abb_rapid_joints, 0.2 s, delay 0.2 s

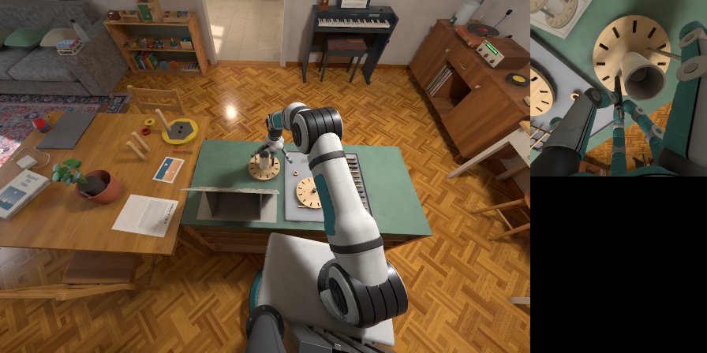R joints -26 64 71 -1 43 24, 658 291 142, 4 1 -100, 100 4 5, 12, tips 0 -12 146, 108 -35 133, 9 11 147, -9 13 147, -102 -34 139. Torso joints 865. Base. Camera 11 203 995, 50 10 -86, 20 -98 0
MoveAbsJ [-26.1,64.0,70.5,-0.7,42.7,24.3], vmax, fine, tool0;
g_MoveTo 12.2;
Set_thumb [0.0,-12.2,146.1];
Set_index [107.8,-35.2,132.5];
Set_middle [8.6,11.3,147.2];
Set_ring [-9.0,13.1,146.6];
Set_little [-101.6,-33.6,138.6];
Set_torso [864.7];
Set_base [0.0,0.0,0.0];

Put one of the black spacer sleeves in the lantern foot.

MoveAbsJ [-24.7,57.9,73.0,-0.5,46.5,22.8], vmax, fine, tool0;
g_MoveTo 35.6;
Set_thumb [0.0,-25.5,146.5];
Set_index [111.0,-36.2,130.6];
Set_middle [16.3,22.4,146.1];
Set_ring [-16.3,22.9,146.5];
Set_little [-109.4,-35.8,132.0];
